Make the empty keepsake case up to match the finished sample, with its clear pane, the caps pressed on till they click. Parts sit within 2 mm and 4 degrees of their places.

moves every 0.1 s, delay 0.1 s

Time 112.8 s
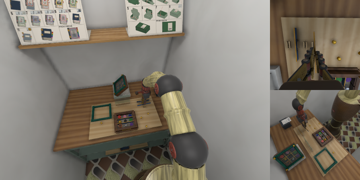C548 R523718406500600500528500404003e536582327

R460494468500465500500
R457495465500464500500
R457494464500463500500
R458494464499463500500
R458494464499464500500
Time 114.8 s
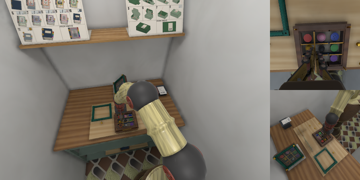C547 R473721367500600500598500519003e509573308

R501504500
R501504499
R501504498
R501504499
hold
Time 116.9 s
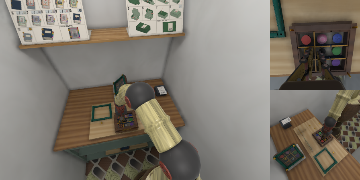C547 R473728368500600500598500519014e507577311

hold
hold
R501490498500500501506
R501482499
R505475505500504500500
R512476512500510500500
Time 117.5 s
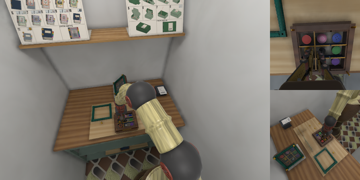C548 R473725367499600500598501519010e508575310

R522484524500519500500
R531493535500526500500
R536499541499530499500
R538499543500532500500
R538499542501533500500
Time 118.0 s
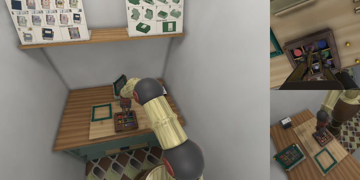C547 R486720383500600499598500480016e517576317

R538498542501533499500
R538498542501533499500
R538498543501533499500
R538498543501533500500
R538499542501533500500
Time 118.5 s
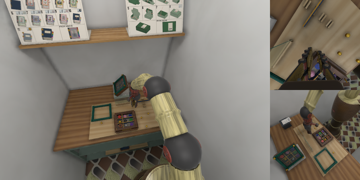C548 R503720403500600500575500434016e525583325

R537499542501532500500
R536499540501531499500
R530503533501527499500
R523508524501521499500
R513513513501512500500
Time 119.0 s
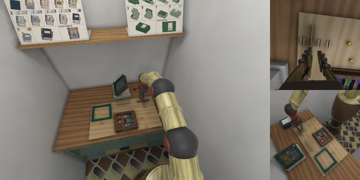C548 R520720423500600500530500405016e534595335

R507514506
R502510501
R501503499
hold
R501498498500500500500
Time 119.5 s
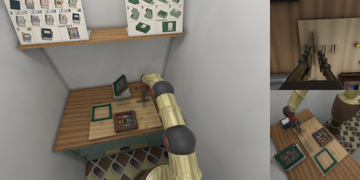C548 R523726427500600500519500402016e536601338

hold
hold
R501504498
R501510497
R501514497500501500500
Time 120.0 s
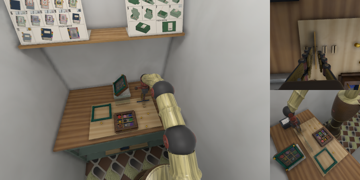C548 R524727427500600500519500402016e536603338

R501510499
R501504500
R501500499
hold
R501498498500500500484
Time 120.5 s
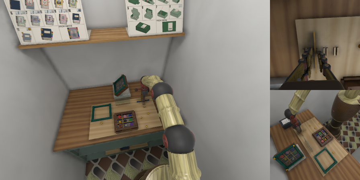C548 R524732427500600500518500402016e536605339

hold
hold
hold
hold
hold
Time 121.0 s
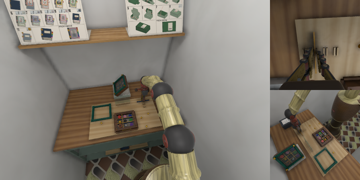C548 R524732427500600500518500402007e536605339

hold
hold
hold
hold
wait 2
R500490499
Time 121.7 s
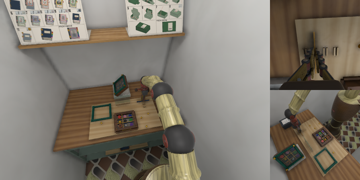C548 R524732427500600500518500402003e536605339

R500481498
R499466497
R498458493500498500500
R492463485500490500500
R485478475500480500500
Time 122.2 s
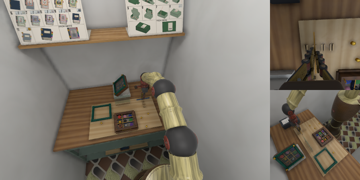C548 R523719425500600501520501402003e536597336

R477492464499471500500
R472496457499466500500
R470496452499463500500
R469496451500463500500
R469496451499463501500
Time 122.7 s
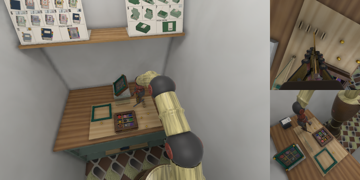C548 R510716406501600501568500427003e530583326

R470496451499463501500
R470497452499463500500
R469497452499463500500
R469497453499463500500
R471497455499465501500
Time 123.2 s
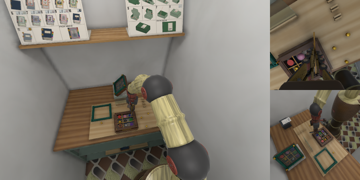C548 R494715383501600501598500482003e521572315

R478503463499472501500
R485509473499481501500
R493515486499490500500
R497516496500496500500
R501511499
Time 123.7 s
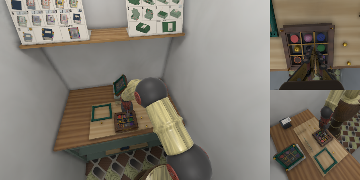C547 R485719370500600500598500519003e516570309

hold
hold
hold
hold
R500501500
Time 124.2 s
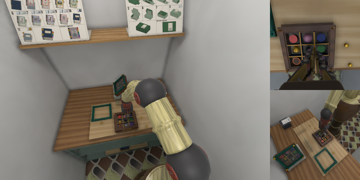C547 R485721370500600500598500519003e515571310

R501503500500500501500
R501505499
R502504499
R501504499
R501502499
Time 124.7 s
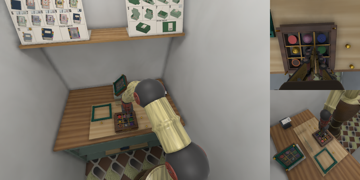C547 R486724370499600500598501519003e515573311

R501501499
R501499499
hold
hold
R501501499
R501505499
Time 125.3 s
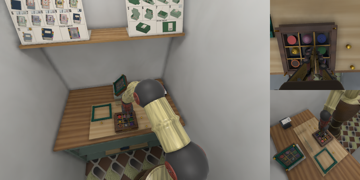C547 R486725370499600500598501519003e515574311

R501507498
R500506499
R500503499
R501500499500500500510
R501498499500500500504
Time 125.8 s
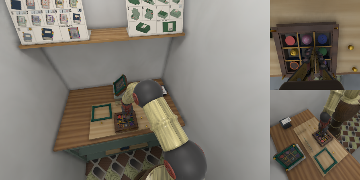C548 R485728370499600500598500519003e514576312

hold
hold
hold
hold
hold
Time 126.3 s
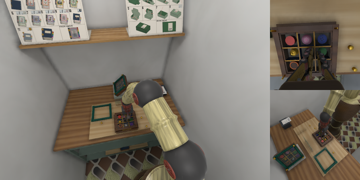C547 R485728370500600500598500519010e514576313

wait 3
R501490499500500500510
R501482500500499500500
R498475507500493500500
R496475514500486500500
R491474528500474500500
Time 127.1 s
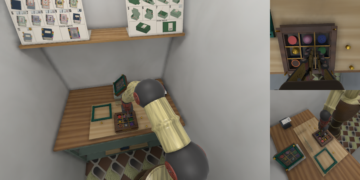C547 R485722372500600500597500525013e515572311

R488474538500464500500
R485473545500458501500
R485472546500457501500
R485471546500456500500
R486470546501456500500
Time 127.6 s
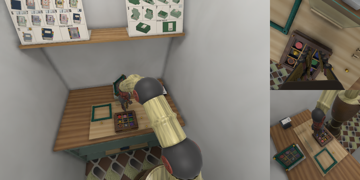C548 R479710390499600499568501573020e514576316

R485471546501456501500
R486472545501457501500
R488476539501460501500
R491482531501465500500
R494495519501478500500
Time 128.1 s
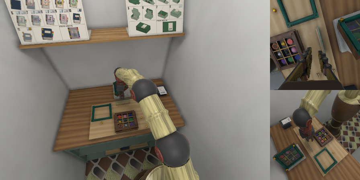C548 R471696414500600499495501600020e511588326

R497505510
R499507503
R500502500501500501500
hold
hold
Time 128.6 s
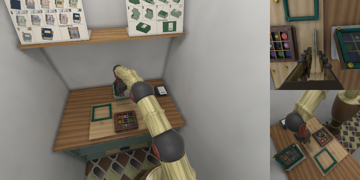C548 R470698419500600499481501598020e510593328

hold
R502502498
R502507498
R502512497
R502514498
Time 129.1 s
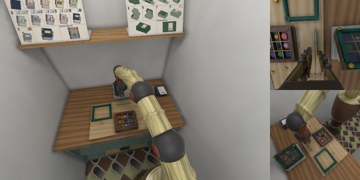C548 R470699419500600500481500598020e510593328

R501512498
R501508498
R501502498
hold
R501497499501501500500
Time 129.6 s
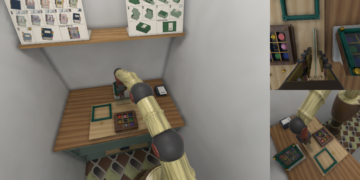C548 R470705418500600499481501598020e510596329

R501498499501501500480
R501498498500500500500
R501498498
hold
hold
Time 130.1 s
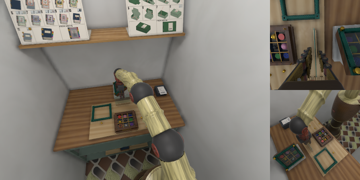C548 R470705418500600500481500598020e510595329

hold
hold
hold
hold
hold
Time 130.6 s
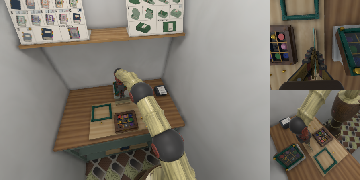C548 R470705418500600500481500598001e510595329

hold
hold
R501490498
R501480499
R501466499
R502458497
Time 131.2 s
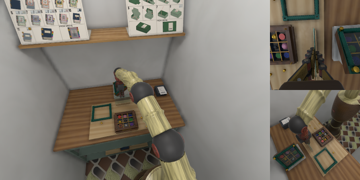C548 R470702418500600500481500598001e510594328

R503456491499500500500
R504462482497500499500
R506477469492500498500
R509491456486500497500
R511501446482500496500
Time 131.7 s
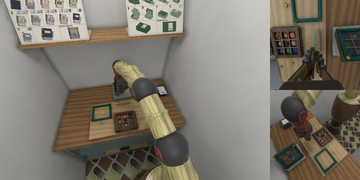C548 R471685412501600496482504598001e512583323

R512503442481500496500
R513504439481500496500
R513504439481500497500
R511504444481500497500
R510506452482500497500
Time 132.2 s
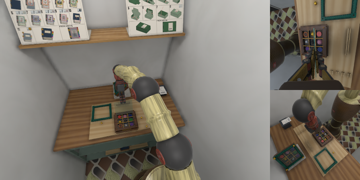C548 R476687385506594467483533593001e512578320

R508514464488500497500
R506522475494500498500
R503524485
R502520493
R501511498
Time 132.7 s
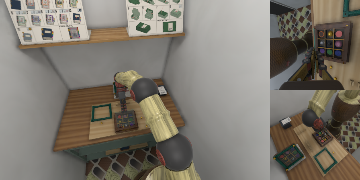C548 R479695369510587452484549585001e511581320

hold
R501498499
hold
hold
R501500499499500500500
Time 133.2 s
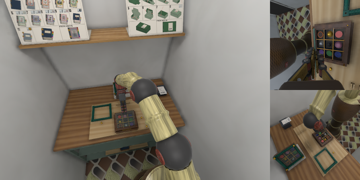C548 R479698369510587452484549586001e511582321

R501503500498500500500
R501505501
R501506500
R502504499
R502503498
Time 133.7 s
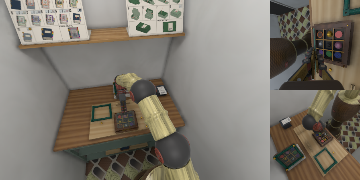C548 R479700369510586450484551585001e510585322

R502500497
R501499495
R501498496
hold
R501498498499500500500
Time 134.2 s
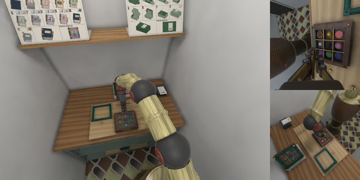C548 R479702369510586451484550585001e510585322

hold
hold
R501498498500500500534
hold
hold
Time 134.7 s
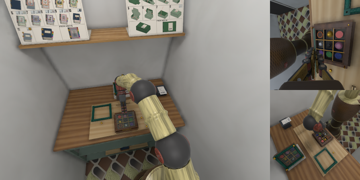C548 R479702368510586450484551585001e510585322

hold
hold
hold
hold
hold
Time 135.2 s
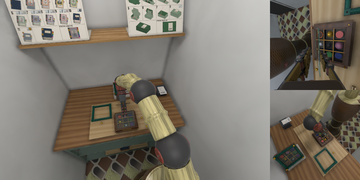C548 R479702368510586450484551585033e510585322

hold
hold
R501501502
R500505509
R498511515
R497517518
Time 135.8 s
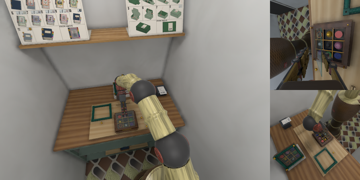C547 R479703370510586450484551585040e510587324

R497521517501500501500
R498523515504500501500
R499522511507500502500
R500519506508500502500
R501516504508500502500
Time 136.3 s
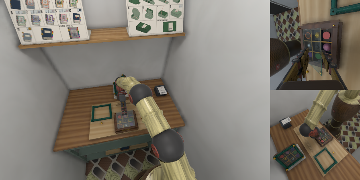C548 R478714378509588453484548586040e509598328

R501515503507500501500
R500515503506500501500
R500513502505500501500
R501510501504500501500
R501505501503500501500
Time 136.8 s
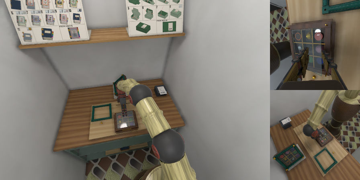C548 R477722381507592463483538591040e508598328

R501502501
R500500502501500500500
R500499502
R500498502
hold
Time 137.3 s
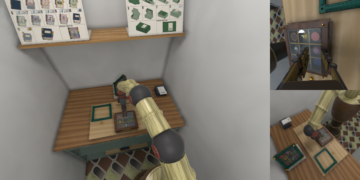C548 R477725382507593465482536592040e508599328

hold
R501498499
hold
hold
R500491499500500500492
R497483498501500500500
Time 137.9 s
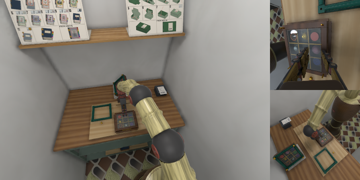C548 R477725383507593465482536592040e508599329

R487478497503500501500
R475480494505500501500
R461487491507500501500
R452493490509500502500
R447498490510500502500
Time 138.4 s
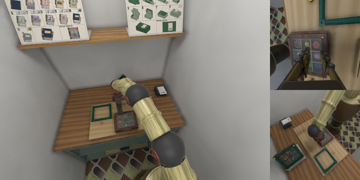C548 R462717381505596474482527595032e502592322

R446498490510500502500
R446499489510500502500
R447499490511500503500
R448499491512500503500
R451502491512500503500
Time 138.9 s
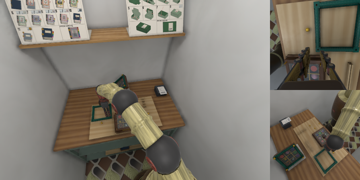C548 R438717377503599490481511598032e492591315

R460512492508500503500
R471523493504500502500
R486526496
R495520499501500501500
R501509499
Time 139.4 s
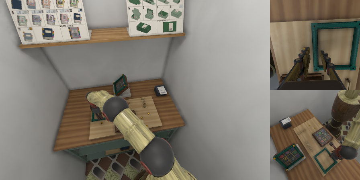C547 R423726375501600499481501598032e483598310

hold
R501497498
hold
hold
hold
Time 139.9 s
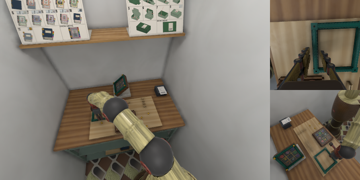C547 R422728374500600500481500598032e482600311

R501502499
R501506499
R502512499
R501513500
R501512499
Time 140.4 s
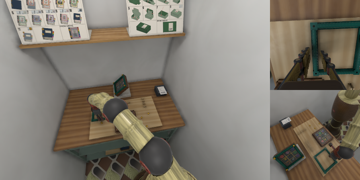C547 R422732375500600500481500598032e482602311

R501508498
hold
hold
hold
R501498499500500500478
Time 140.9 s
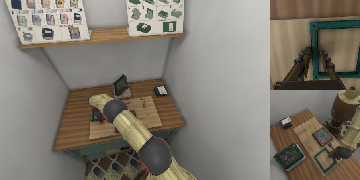C548 R422735375500600500481500598032e481604312

hold
hold
hold
hold
hold
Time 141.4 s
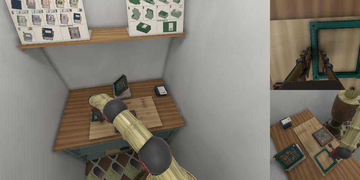C548 R422735375500600500481500598022e481605312

hold
hold
hold
hold
R501490499
R502481499
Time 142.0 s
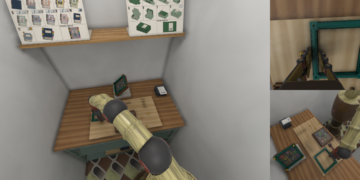C548 R422735375500600500481500598021e481605312

R504465498
R509457495
R524463490
R541477483
R552489479
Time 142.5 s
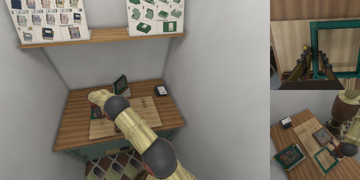C548 R426721373500600500481500598021e486592308

R553490479
R553492479500500499500
R552492479
R552492479
R553492478
